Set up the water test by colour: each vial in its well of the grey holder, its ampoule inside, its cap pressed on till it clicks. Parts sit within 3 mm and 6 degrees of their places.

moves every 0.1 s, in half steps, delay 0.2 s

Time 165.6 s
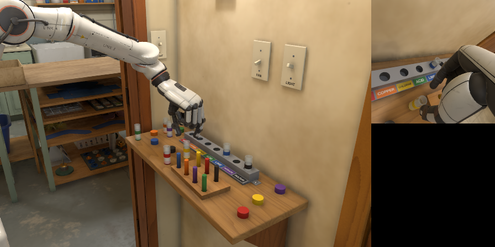C521 R501605496501600500595499469023t521535677i522598678m509561605r486557594l469555585e400507430

R499498497
hold
R499500497
R499510497
R501524498
R501534498
R499536497
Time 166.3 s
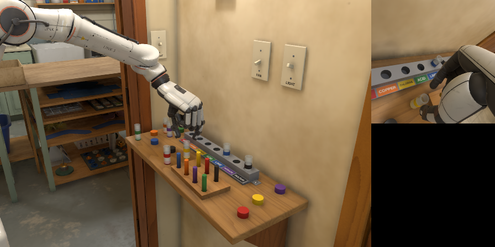C521 R500607496500600500595500469023t521535677i522598678m509561605r486557594l469555585e400508430

R499526497500500500500
R499514497
R498506499
hold
hold
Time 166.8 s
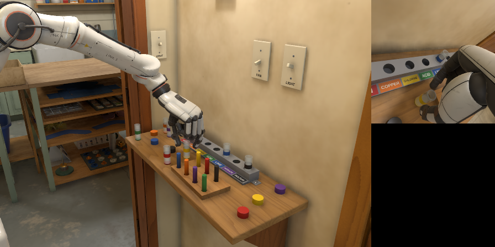C521 R501614496500600500595500469023t521535677i522598678m509561605r486557594l469555585e402510432

hold
Rt500507500i500494500
hold
Rt500507500i500493500
Rt500506499i500493499
Rt500506500i500493500
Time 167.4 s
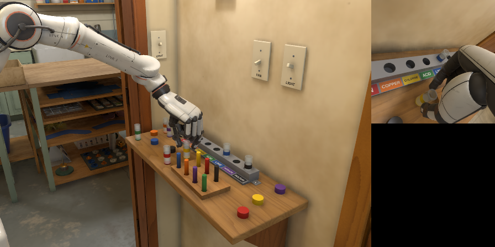C521 R500615496500600500595500469015t521541677i522593679m509561605r486557594l469555585e402510432

Rt500505500i500494500
Rt500499500i500499500
Rt501504498i501496498r500500499l501500499
Rt501508497i501492497m500500496r500500496l501500496
Rt501512497i501490497
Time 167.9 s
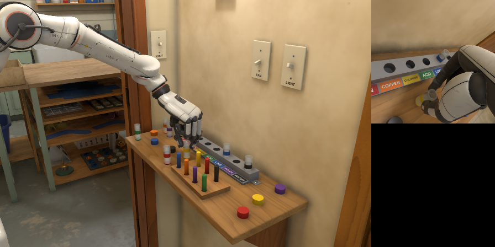C521 R500615496500600500595500469008t521545677i522587679m509561605r486557594l469555585e402510432

R499492497m500500495r500500496l501501496
R501480498m500500495r500500496l501501496
R509462504i502490497r500500496
R525444513m500500496r500501496l501501497
R544444525m500500496r500501496l500501497
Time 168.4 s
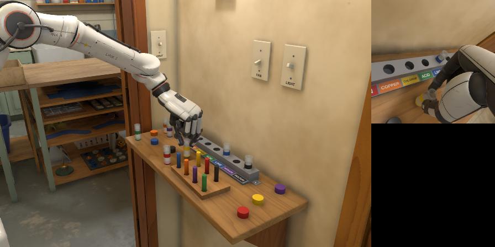C521 R501612497500600500595500469006t521547676i522586678m509562598r486557588l470556579e402510432

R562458538
R569478543m500500496r500501496l500501497
R562494538i501490497m500500496l500501497
R543504527
R524510515m500501497r499502498l500501498
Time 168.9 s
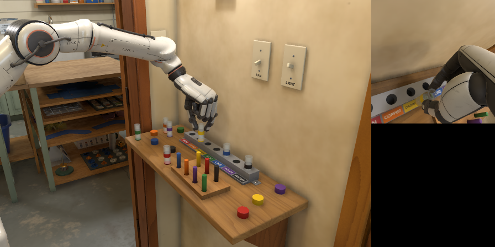C521 R514602504499600499595500469006t521546676i523586678m510562594r486558583l470558575e409520437

R511508505
hold
Rm499501500r500502499
hold
hold
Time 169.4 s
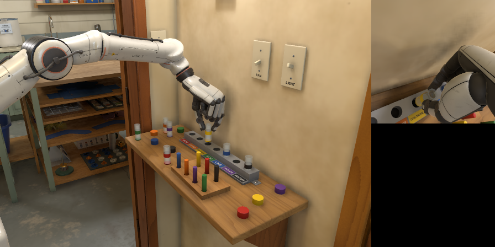C521 R520604509500600500595500469007t521546676i522586678m510563589r486560580l469559572e414530441

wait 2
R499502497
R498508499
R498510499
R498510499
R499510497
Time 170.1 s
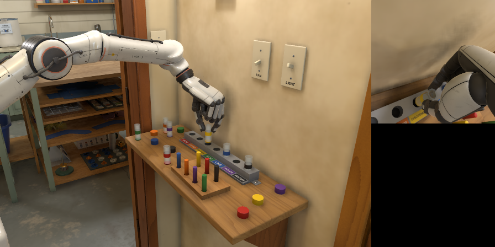C521 R520605509500600500595500469007t521546676i522586678m509564589r486561579l469559572e414530441

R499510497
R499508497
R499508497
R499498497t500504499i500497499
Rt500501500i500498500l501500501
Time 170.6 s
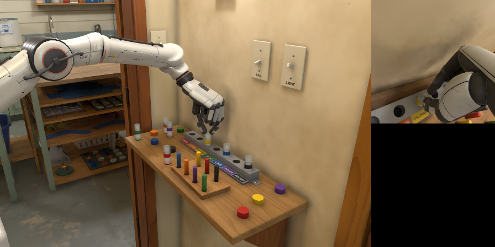C521 R520608509500600500595500469000t522551675i523580676m509564589r486561579l469559572e414531441

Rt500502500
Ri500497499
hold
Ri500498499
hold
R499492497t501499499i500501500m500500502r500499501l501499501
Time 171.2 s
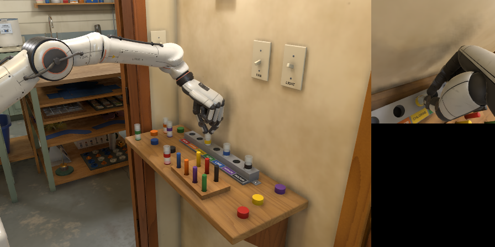C521 R520607509500600500595500469000t522556675i524577675m509564589r486561580l469559572e414531441

R499480497500498500500t500490501i499510502m500497505r499500504l500499502
R484462497t500481502i498519503m500496510r500497511l502496508
R460450496500498500500t499481502i498519502m500499509r500498507l501498507
R435452489500496500500m500500506r500499504l500499505
R415464479500494500500m500500503r500500503l500499502
R406480470m500500503l500500502
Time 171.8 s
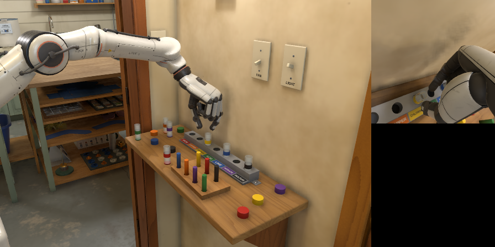C521 R516601509500600500596500471016t522540676i522594678m509560598r486559589l470556579e411525440

R406488466499496502500m500500503r500500503l501500502
R404494474499494502500m500501503r500499502l501500503
R402494486499492502500m500501503r500499502
R405496509497492501500i500499500
R411496534497494503500r500499501l500500501
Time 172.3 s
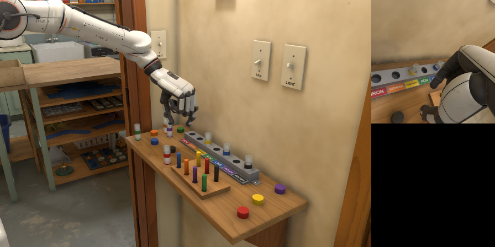C521 R492596502501600501597499475024t521535676i522599678m509561603r486558592l470556583e394503428

R422500556498494504500
R431500570499494502500
R438502578499496502500
R442506584499494502500
R444512578
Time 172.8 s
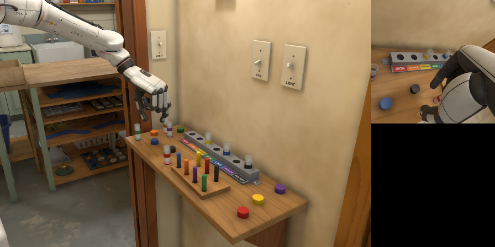C521 R469596513501600500598499482024t521535676i522598678m509561605r486557594l470555585e385500429

R445520572502496501500
R450528561502496501500
R462534542502496501500
R477530523
R488524508502498501500
